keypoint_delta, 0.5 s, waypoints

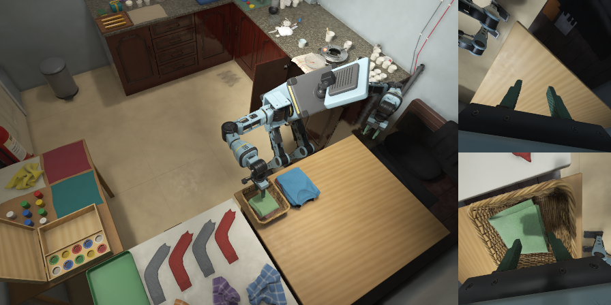R 213 1498 752, 13 97 -20, -48 24 84, 54. L 923 1450 1142, -14 97 -21, 84 0 -55, 50. Base. Camera 2361, 2 83 56, 100 -3 0

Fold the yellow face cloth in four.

R545421458461525542481490556 L500499500500501500499501499
